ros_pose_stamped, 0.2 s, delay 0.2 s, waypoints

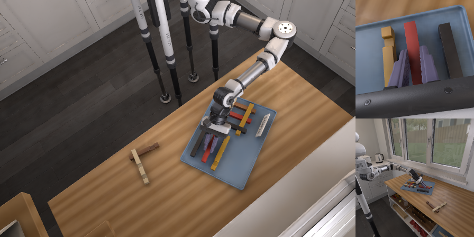R 701 -370 40, 32 -63 -71, -89 -45 0, 17. Base. Camera 1024 -606 1092, -43 19 -88, 60 79 -13
pose: {position: {x: 0.7011, y: -0.3705, z: 0.0400}, orientation: {x: 0.787, y: -0.485, z: 0.326, w: 0.201}}
gripper: {position: 0.0170}
base: {forward: 0.0000, left: 0.0000, turn_left: 0.000}

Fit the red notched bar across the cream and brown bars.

pose: {position: {x: 0.6727, y: -0.4243, z: 0.0900}, orientation: {x: 0.739, y: -0.555, z: 0.305, w: 0.229}}
gripper: {position: 0.0102}
base: {forward: 0.0004, left: 0.0005, turn_left: 0.000}
